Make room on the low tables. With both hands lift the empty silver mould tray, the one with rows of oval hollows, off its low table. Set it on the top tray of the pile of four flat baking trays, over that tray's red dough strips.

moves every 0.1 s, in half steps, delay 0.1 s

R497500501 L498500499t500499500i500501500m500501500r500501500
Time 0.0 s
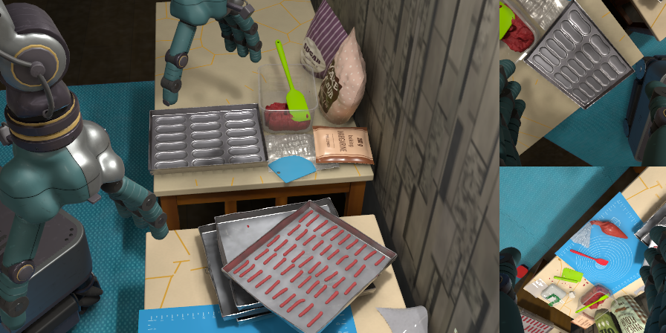C541 R439682404500600501563499578202t500381732i537616735m500616735r463616735e366516378 L477699555500600500437500422201t500620732i537383734m500383734r463383734e454504551

R499502502t500506500i500494500m500494500r500494500 L497500501t500494500i500506500m500506500r500506500
R499502506t500511500i500489500m500489500r500489500 L496502502t500488500i500512500m500512500r500512500
R501508519501496498500t500511500i500489500m500489500r500489500 L496506507498496499500t500489500i500512500m500512500r500512500
R504514537503492499500t500509499i500489499m500489499r500489499 L494510510497492501500t500491500i500511500m500511500r500511500
R507522560503488499500t500507499i500489499m500489499r500489499 L489516519495486501500t500493500i500511500m500511500r500511500
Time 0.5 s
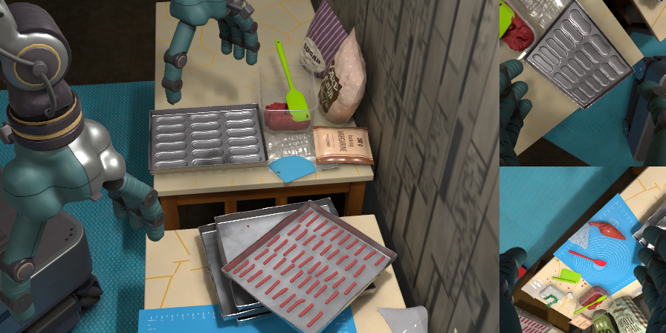C541 R440684410500600502560498580178t500394732i537600735m500600735r463600735e367518379 L476701557499600499440499420177t500606732i537400735m500400735r463400735e454505553

R511530580504486498500t500506500i500489500m500489500r500489500 L484522528495482501500t500494500i500511500m500511500r500511500
R512534595505484496500t500507500i500488500m500488500r500488500 L480530539492476502500t500494500i500511500m500511500r500511500
R512538602506482497500t500508500i500487500m500487500r500487500 L477536544490472501500t500493500i500511500m500511500r500511500
R512538602506482497500t500508500i500488500m500488500r500488500e538540534 L474540549487468502500t500492500i500511500m500511500r500511500
R513538605506482497500t500509500i500488500m500488500r500488500e535544532 L474540549487468502500t500491499i500511500m500511500r500511500
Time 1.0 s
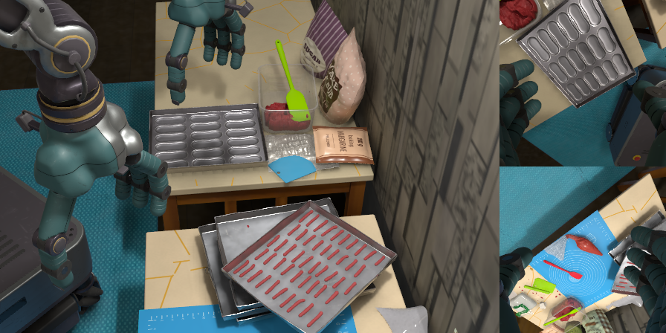C541 R443692432501600506548494587151t500404732i537583734m500583734r463583734e377525389 L471709566498600492458492409152t500596733i537416735m500416735r463416735e453513572

R514536603506482497500t500509499i500488500m500488500r500488500e534542536 L474540552487468502500t500490499i500511500m500511500r500511500
R512538602506482497500t500510499i500488500m500488500r500488500 L473542551488468500500t500490499i500512500m500512500r500512500
R514538603509482496500t500511500i500488500m500488500r500488500 L473540551488466500500t500490500i500512500m500512500r500512500
R514536603509482496500t500511500i500488500m500488500r500488500 L473538551488468500500t500489500i500512500m500512500r500512500
R512538602507482495500t500512500i500488500m500488500r500488500 L475538548488470500500t500489500i500512500m500512500r500512500
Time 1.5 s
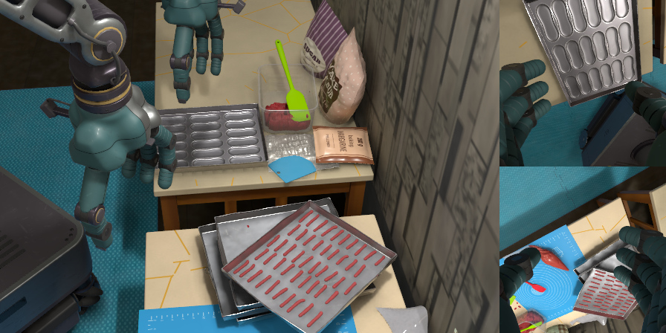C541 R448703462500599512531488594115t500420732i537563734m500563734r463563734e387537400 L463720580499598481489481402116t500580732i537435735m500435735r463435735e444525597

R514538603507482495500t500512500i500488500m500488500r500488500 L477536544488472500500t500489500i500512500m500512500r500512500
R514538603507482495500t500511500i500488500m500488500r500488500 L479530536490476501500t500489500i500512500m500512500r500512500
R515538601507482495500t500512500i500488500m500488500r500488500e525554549 L482524531493480500500t500489500i500512500m500512500r500512500
R512538602507482495500t500512500i500488500m500488500r500488500e522556550 L485518521496486500500t500488500i500512500m500512500r500512500e483514525
R512538602507482495500t500512500i500488500m500488500r500488500e520556553 L489514515498490499500t500488500i500512500m500512500r500512500e479514527
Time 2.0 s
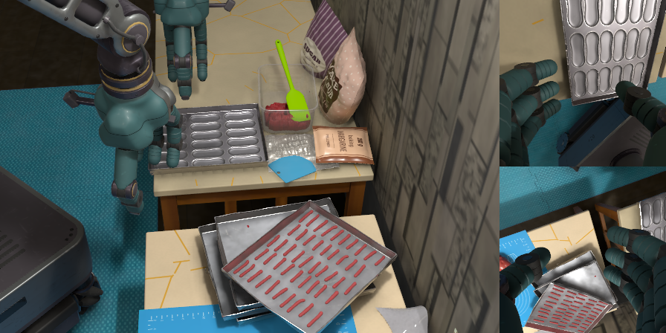C541 R451712487499599517517483597083t500435732i537546735m500546735r463546735e394551415 L459727587501597475507475403085t500566732i537452735m500452735r463452735e435534611

R516536604507482495500t500512500i500488500m500488500r500488500 L495508509498494499500t500488500i500513500m500513500r500513500e482510522
R516538604507482495500t500512500i500488500m500488500r500488500 L496506507498496499500t500488500i500513500m500513500r500513500e492506509
R515536601507482495500t500512500i500495500m500495500r500495500 Lt500488500i500506500m500506500r500506500e500500500
R514536599508482493500t500512500i500496500m500496500r500496500 Lt500488500i500505500m500505500r500505500
R514532591507484492500t500512500i500498500m500498500r500498500 Lt500488500
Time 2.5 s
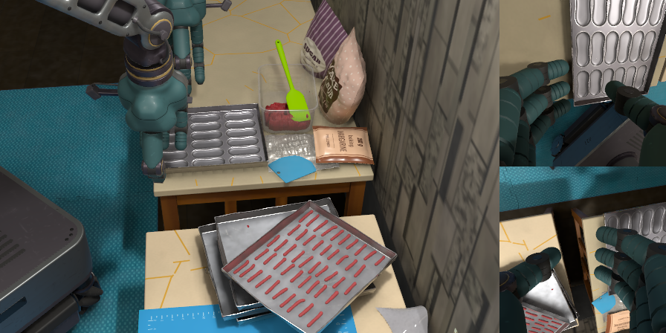C541 R455721514497597523500477597052t500453732i537533735m500533735r463533735e398567432 L459728588503597474510474404053t500549732i537467735m500467735r463467735e432536615

R511530580506488494500t500512500 Lt500488500
R509524563506490494500t500502500i500498500m500498500r500498500 Lt500497500
R509516544505492496500t500506498i500495499m500495499r500495499 Lt500496499i500504499m500504499r500504499
R506510525503496495500t500504500i500499500m500499500r500499500 Lt500497500i500501500m500501500r500501500
R504504514t500505499i500499500m500499500r500499500 Lt500495500
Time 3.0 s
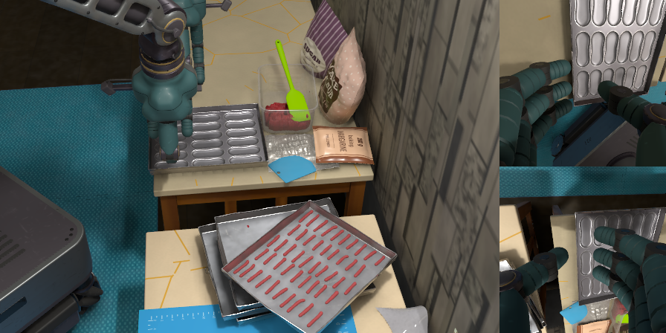C541 R457727529496597525490475596037t500464731i537528734m500528734r463528734e398576444 L459728588503597474510474404040t500539732i537470734m500470734r463470734e433536615

R500502504502500497500t500510498i500497499m500497499r500497499 Lt500496500
Rt500499500i500502500m500502500r500502500 Lt500497499i500501499m500501499r500501499
Rt500500501 Lt500498500i500499500m500499500r500499500
Ri500503501m500503501r500503501
hold
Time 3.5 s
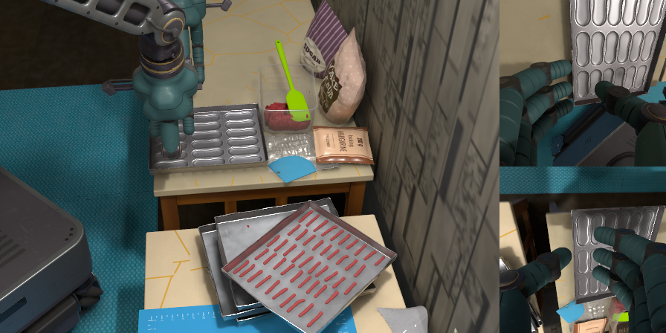C541 R457727530497597526490474596036t500467732i537531735m500531735r463531735e398576444 L459728588503597474510474404036t500534732i537469735m500469735r463469735e433536615

hold
hold
R497500498
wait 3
R497506501 L497506501
R497518501e499524502 L497518501e502516497
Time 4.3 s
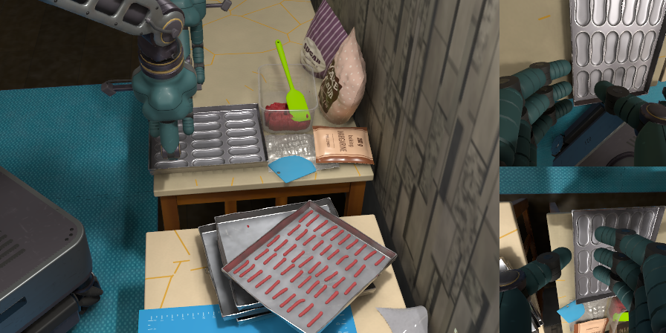C541 R457727530497597526490474596036t500467732i537531735m500531735r463531735e398576444 L459728588503597474510474404036t500534732i537469735m500469735r463469735e433536615

R497530501e500536500 L498530499e502530497
R498534499e500536500 L498532499e502532497
R500520500 L500518500e501518498
Le501504498
L498500499
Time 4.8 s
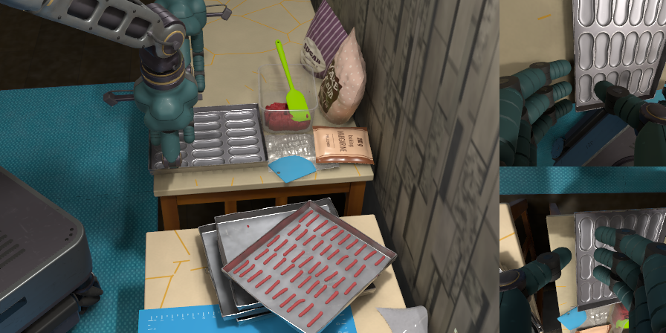C541 R457733530497597526490474596036t500467732i537531735m500531735r463531735e398583443 L459733588503597474510474404036t500534732i537469735m500469735r463469735e432541615

hold
hold
R497502501i500499500m500499500r500499500 L500504500i500501500m500501500r500501500
R500510500t500504500i500495500m500495500r500495500 L497512501t500495500i500505500m500505500r500505500
R500522500 L497522501
R500536500t500504500i500495500m500495500r500495500 L497536501i500505500m500505500r500505500
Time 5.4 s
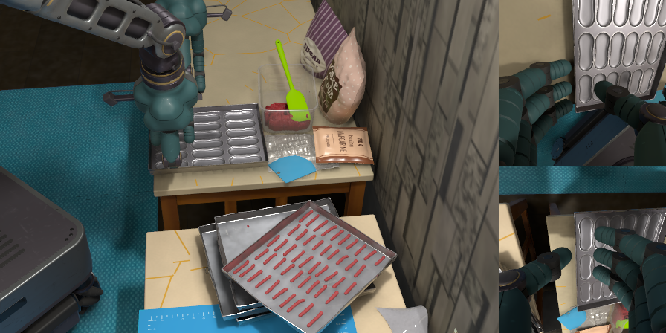C541 R457734530497597526490474596031t500468732i537528735m500528735r463528735e398585444 L459735588503597474510474404031t500532732i537472735m500472735r463472735e433544615

R503542499t500504500i500495500m500495500r500495500 L499544502t500495500i500505500m500505500r500505500
R503542499t500504500i500495500m500495500r500495500 L497544501i500505500m500505500r500505500
R500538500t500504500i500495500m500495500r500495500 L497538501t500496500i500505500m500505500r500505500
R500528500t500504500i500495500m500495500r500495500 L497528501t500496500i500505500m500505500r500505500
R500520500t500504500i500495500m500495500r500495500 L499520502t500496500i500505500m500505500r500505500
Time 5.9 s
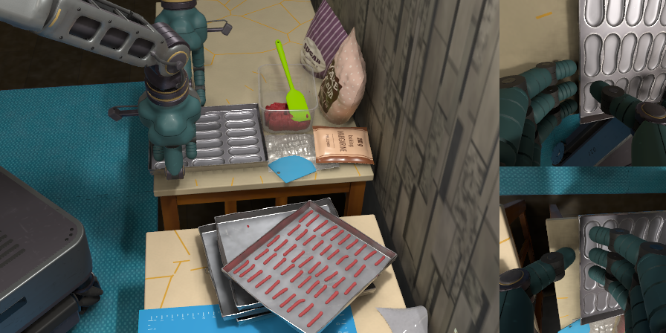C541 R458745530497596526490474596017t500475732i537520735m500520735r463520735e396593448 L458746589502596474510474404016t500525732i537480735m500480735r463480735e433554615

R500510500t500504500i500495500m500495500r500495500 L500512500t500496500i500505500m500505500r500505500
R497508501t500503501i500495500m500495500r500495500 Lt500496500i500505500m500505500r500505500
R497508501500498500500t500503501i500495500m500495500r500495500 L498504499t500496500i500505500m500505500r500505500
Rt500503501i500495500m500495500r500495500 Lt500496500i500505500m500505500r500505500
Rt500503501i500495500m500495500r500495500 Lt500496500i500505500m500505500r500505500
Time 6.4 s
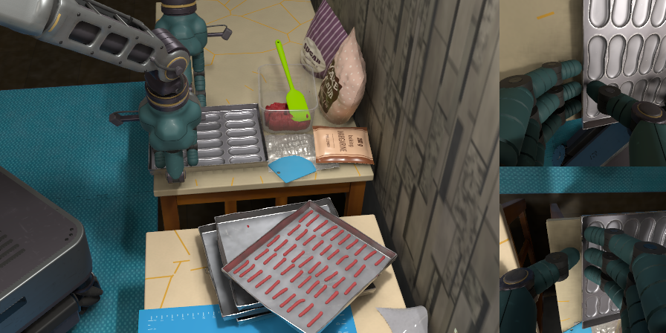C541 R458746529497597525490474596003t500482731i537513735m500513735r463513735e396594449 L458747589503597474510474404004t500520732i537488734m500488734r463487734e433555615

Rt500499501 Lt500499500i500503500m500503500r500503500
Rt500504498i500497498m500497498r500497498 Lt500494498i500502499m500502499r500502499
Rt500511495i500494497m500494497r500494497 Lt500487494i500505497m500505497r500505497
Rt500517492i500491496m500491496r500492496 Lt500481491i500508496m500508496r500508496
Lt500483492
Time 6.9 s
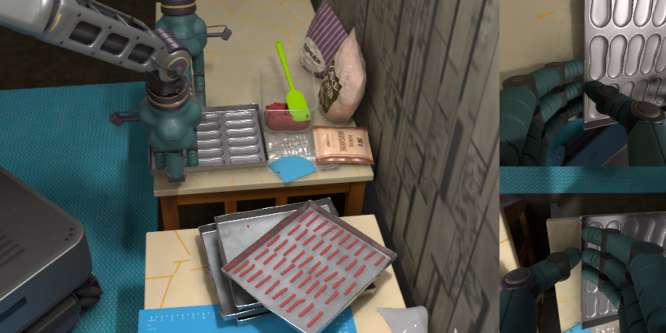C541 R458746529497597525490474596000t500484730i537510734m500510734r463510734e395594449 L458748589503597474510474404000t500517731i537490734m500490734r463490734e433555615

R495502501t500516493i500491496r500491496 Lt500483492i500509496m500509496r500509496
R495498501 L498496499t500483493
R493492500 L497490498500500500500
R489482498r500492497 L492482498
R486474496 L489474496
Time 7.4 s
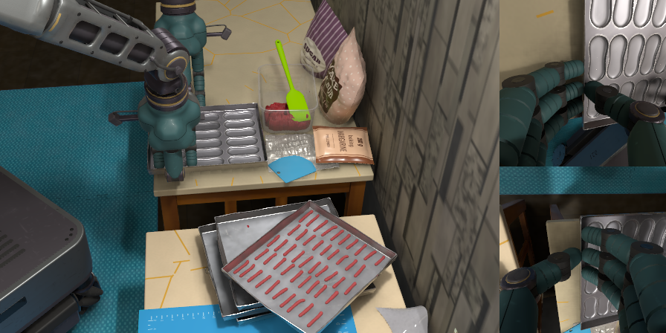C541 R457744529497597526490474596000t500484730i537510734m500510734r463510734e396592448 L458746589502597475510474404000t500517731i537490734m500490734r463490734e433553615

R482468494 L484468495
R482466492 L482466492
R483470490 L482470492
R486476492e500482479 L486476492
R491482495 L491484495
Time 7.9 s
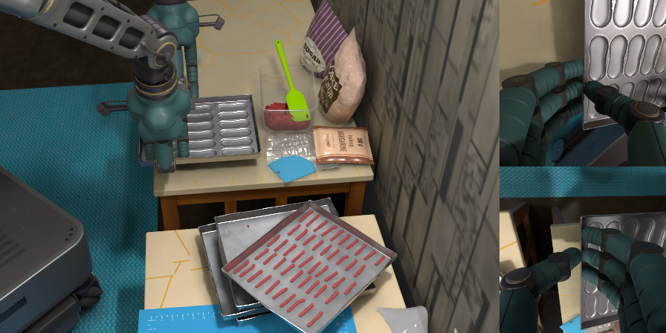C541 R453736528498597526490474596000t500484730i537510734m500510734r463510734e398583442 L454737587503597475510475404000t500517731i537490734m500490734r463490734e431545616

R493490496 L493490496
hold
hold
R498500499
hold
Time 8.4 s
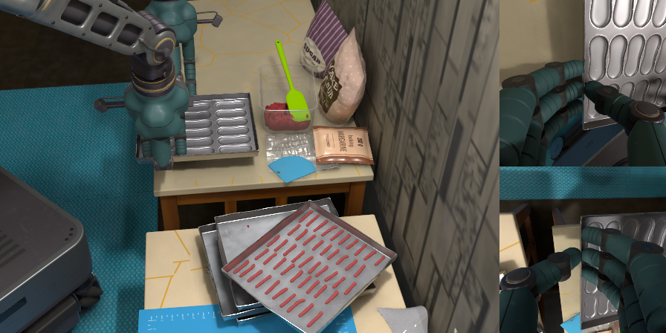C541 R453735527497597526490474596000t500484730i537510734m500510734r463510734e398582440 L453737586502597474510474404000t500517731i537490734m500490734r463490734e431544616

L498498499
R497498498 L498496499
R496492495 L496490495
R490476485 L491476488
R487460474500500500500 L487460474
R492446454 L492446454
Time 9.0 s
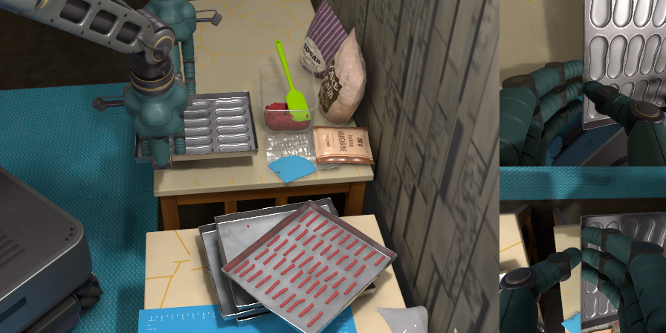C541 R451732525497597526490474596000t500484730i537510734m500510734r463510734e398577436 L452733584502597474510474404000t500517731i537490734m500490734r463490734e431539616

R500442433 L502442434
R509454413501502503500 L514454413
R518472402501504503500e481490429 L525470401499504502500
R528488401501506503500e476504433 L542486400499508502500
R535494405499510502500e480512447 L555494402497510501500
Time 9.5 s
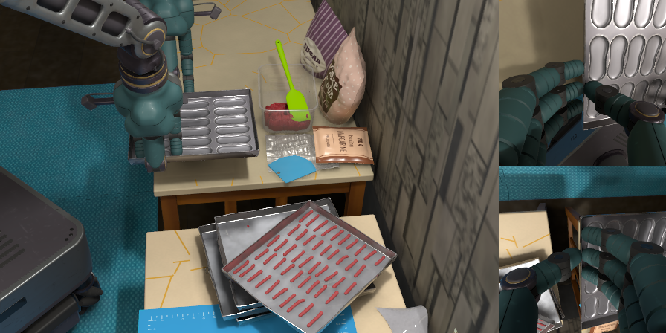C541 R454720505499596526491474596000t500484730i537510734m500510734r463510734e395568419 L456722564502597475508475404000t500517731i537490734m500490734r463490734e440530602

R537498413499514502500e481512457 L563500407497512501500
R538500418499516502500 L569500413500516500500
R543500423500516500500 L574498416500518500500
R542502427498516499500 L579500421501518498500
R542504432498518499500 L579502424501518498500
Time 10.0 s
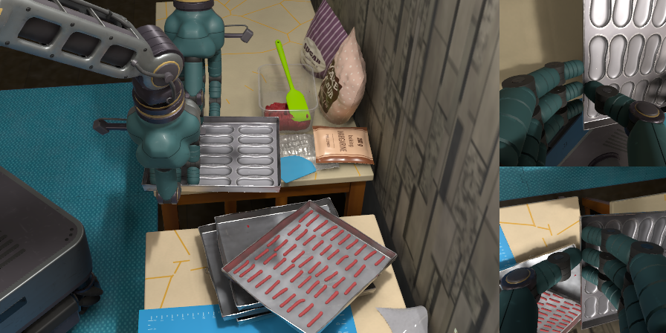C541 R465720483500596527504473596000t500484730i537510734m500510734r463510734e391571409 L474722542498597474496474404000t500517731i537490734m500490734r463490734e454530575

R543504437498520499500 L583502426501518498500
R544504440498520499500 L584502427499520497500e528520405
R545506443498520496500 L586506428499520497500e522528415
R545506447498522496500 L585508429500520496500e520536419
R545508450498522499500 L586508428500522496500e516540421
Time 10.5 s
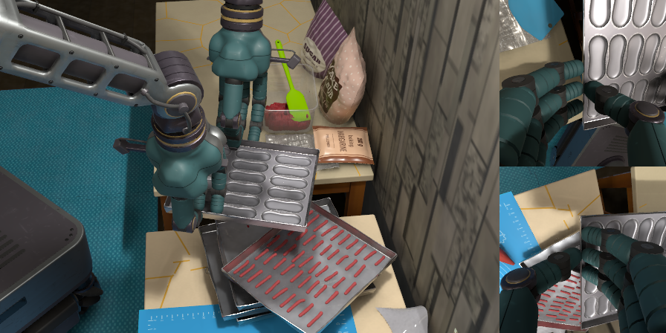C541 R476721467505596526521474594000t500484730i537510734m500510734r463510734e389575407 L496723523493596474479473406000t500517731i537490734m500490734r463490734e462537551

R546508453498522499500 L587508430500522496500e513548426
R544512456498524496500 L587512430500522496500e510560432
R544516461498524496500 L586518432500522496500e506572439
R544516463498522496500 L585520434500522496500e503586444
R541520469499522497500 L579524440500520496500
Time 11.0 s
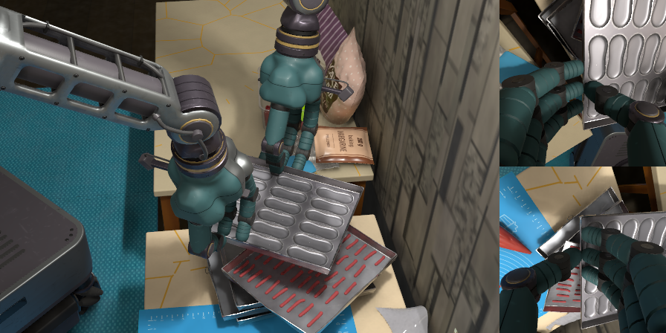C541 R488725454510597524540474588000t500484730i537510734m500510734r463510734e389582410 L519726505487596477460474412000t500517731i537490734m500490734r463490734e464555532

R538524474498520496500 L569528445499518495500
R532532477498516496500 L555534453499516495500
R529534482498512496500 L545538462499512495500
R522536485498508496500 L531542471
R515538490 L517544482
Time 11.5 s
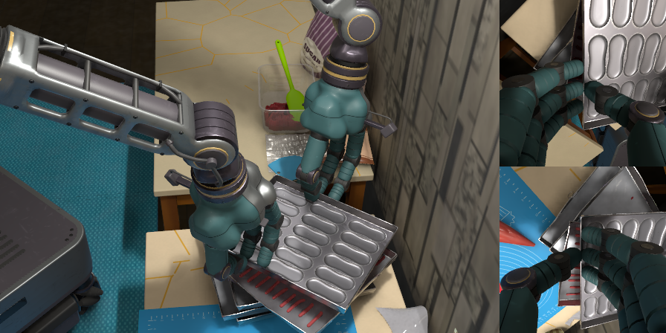C541 R497732447513596523553474580000t500484730i537510734m500510734r463510734e390594421 L535733493484597480447474419000t500516731i537490734m500490734r463490734e461583522

R508532498 L505536491
R504524500 L499526497
R502512504 L497514501
L497508501
L496504502
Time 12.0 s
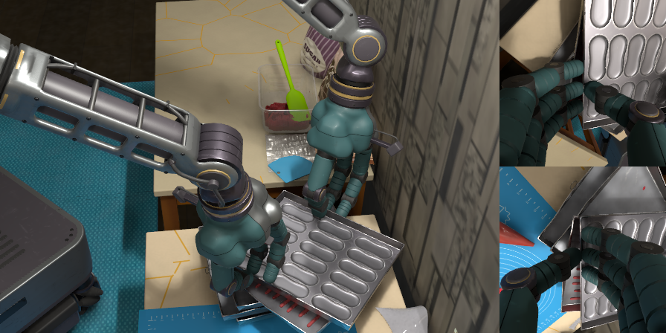C541 R498739445514597522554474580000t500484730i537510734m500510734r463510734e389600427 L537739491486597479446475420000t500516731i537490734m500490734r463490734e458592521

hold
hold
R500502504 L494506503497500501500
L494508503
R499504506 L494510503
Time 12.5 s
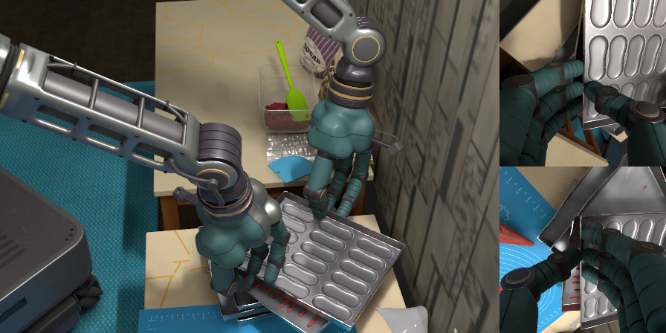C541 R498739445514597522554474580000t500484730i537510734m500510734r463510734e389600427 L537740491486597479446474420000t500516731i537490734m500490734r463490734e457594522

hold
hold
R499502506t500512495i500494498m500494498r500494498 L492506502500498500500t500488495i500507498m500507498r500507498
R497498505t500504498i500498499m500498499r500498499 L492498502t500496498i500502499m500502499r500502499
R496492507t500499500i500501500m500501500r500501500 L492492502t500501500i500499500m500499500r500499500
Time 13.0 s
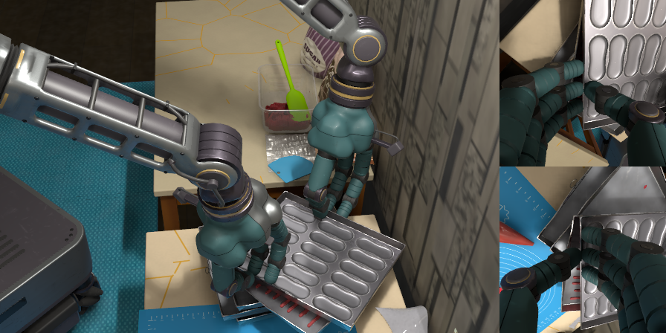C541 R498739445514597522554474580000t500483730i537510734m500510734r463510734e389600427 L537739490486597479446475420000t500517731i537490734m500489734r463489734e458593522

R497486505t500499500i500501500r500501500 L494486503t500501500i500499500
R499470506t500499500i500502500m500502500r500502500 L495472504t500502500i500499500m500499500r500499500
R498456503t500499500i500503500m500503500r500503500 L494458503t500502500i500498500m500498500r500498500
R492440502t500495500i500508500m500508500r500508500 L490440501t500506500i500493500m500493500r500492500
R485430498t500487500i500514500m500514500r500515500e498436443 L484430500t500512500i500490498m500485499r500489499
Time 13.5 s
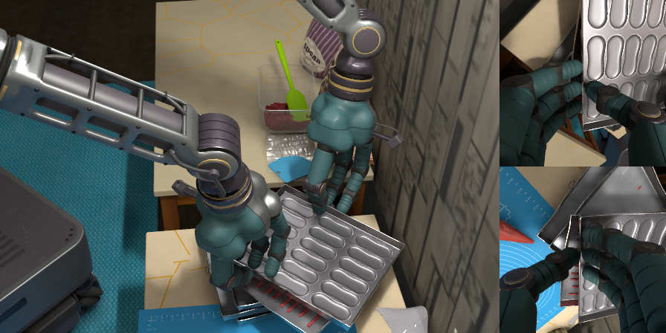C541 R498732446515597521554474580005t500480731i537513734m500513734r463512734e390589418 L537733491486597478446474420005t500519731i537486735m500486735r463486734e462577523

R476428498t500484500i500514500m500515500r500515500e493434440 L477426500t500512501i500485500m500485500r500484500
R469434498t500490500 L471434502t500508500i500489500m500490500r500490500
R469450498t500498500 L472450500i500494501r500495501
R476466498 L477466500t500501500
R485484498 L486484501
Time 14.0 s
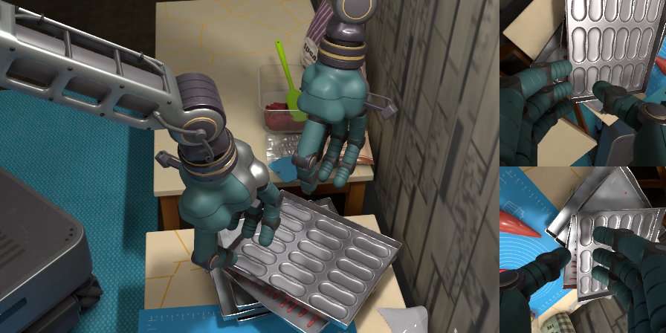C541 R493716445516597521553474581034t500467731i537528734m500529734r463528734e388572404 L531717490487597478446475419032t500531732i537471734m500471734r463471734e464553524

hold
L497500501
hold
hold
hold
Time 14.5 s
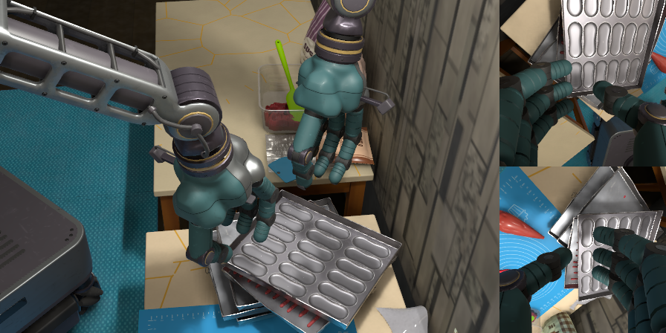C541 R492715445514597522553474581033t500468731i537528734m500529734r463529734e388572403 L530715490486597478447474420032t500531732i537471734m500471734r463471735e464553524

hold
L496500500
hold
hold
hold
hold
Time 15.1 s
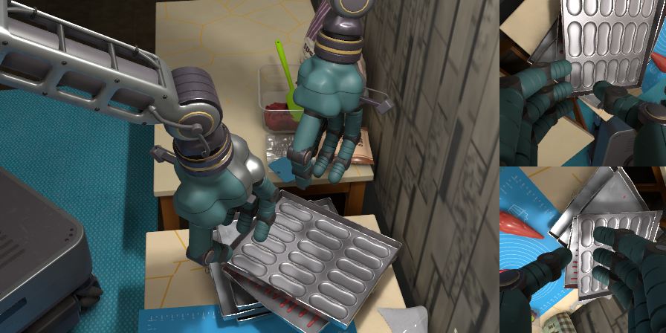C541 R492715445514597522553474581033t500468731i537528734m500529734r463529734e388572403 L529716490486597478447474420032t500531732i537471734m500471734r463471735e464553524

hold
hold
hold
hold
hold
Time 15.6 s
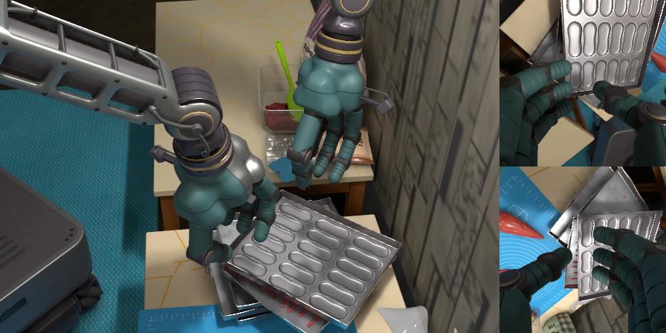C541 R492715445514597522553474581033t500468731i537528734m500529734r463529734e388572403 L530716490486597478447474420032t500531732i537471734m500471734r463471735e464553524

hold
hold
hold
hold
hold
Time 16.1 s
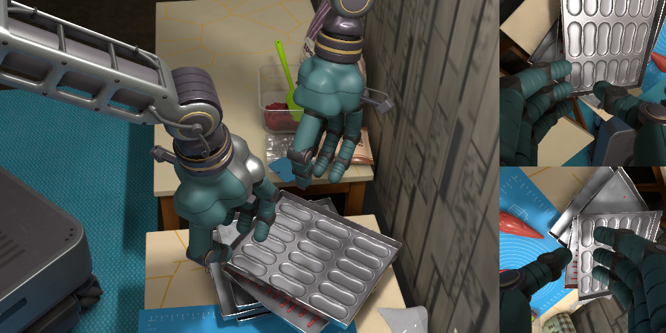C541 R492715445514597522553474581033t500468731i537528734m500529734r463529734e388572403 L530716490486597478447474420032t500531732i537471734m500471734r463471735e464553524

done
